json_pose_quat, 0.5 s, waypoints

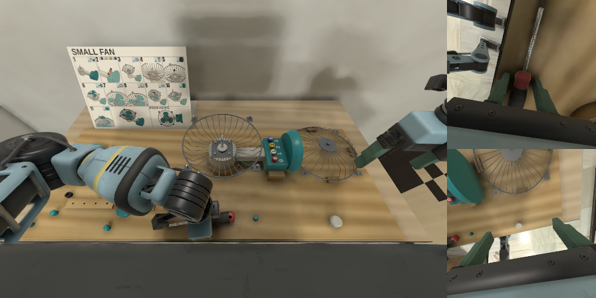R 374 -351 225, 1 0 -100, -2 -100 0, 110. L 299 49 28, 1 -6 -100, 99 11 0, 44. Base. Head 0 55. Camera 201 0 516, 58 0 -82, 0 -100 0
{"right": {"position": [0.374, -0.351, 0.225], "rotation": [0.001, -1.000, 0.012, -0.004], "gripper": 0.110}, "left": {"position": [0.299, 0.049, 0.028], "rotation": [0.023, 0.666, 0.745, -0.021], "gripper": 0.044}, "base": [0.000, 0.000, 0.000], "head": [0.001, 0.954]}

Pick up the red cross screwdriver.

{"right": {"position": [0.373, -0.350, 0.225]}, "left": {"position": [0.299, 0.049, 0.034], "rotation": [0.021, 0.666, 0.746, -0.018], "gripper": 0.000}, "head": [0.001, 0.951]}
